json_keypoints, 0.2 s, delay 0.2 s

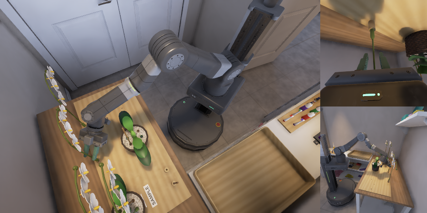R 797 -254 136, 72 27 -64, -33 94 2, 32. Base. Camera 708 57 874, -37 -26 -89, -62 79 2
{"arm": {"points": [710.7, -285.4, 213.5, 805.6, -278.2, 136.0, 788.1, -228.8, 136.8]}, "base": [0.0, 0.0, 0.000]}

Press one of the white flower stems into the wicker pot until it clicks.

{"arm": {"points": [712.7, -284.4, 212.3, 802.3, -262.1, 135.1, 795.5, -242.8, 135.4]}, "base": [-0.1, -0.2, 0.000]}
